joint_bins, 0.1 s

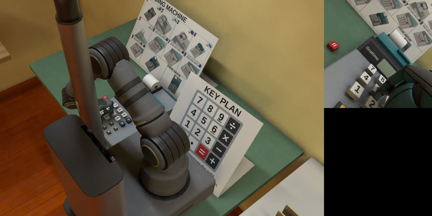R joints -96 44 7 107 -56 55 145, 92 391 50, 3 -1 -100, 100 -1 3, 12, tips 13 22 104, 13 56 105, 6 38 53. Torso joints 586. Base. Camera -298 -434 1101, 41 52 -75, 79 -61 1

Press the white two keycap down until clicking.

129 125 129 129 129 129 126 45 128 128 128 127 129 128 128 128 128 128 128 128 128
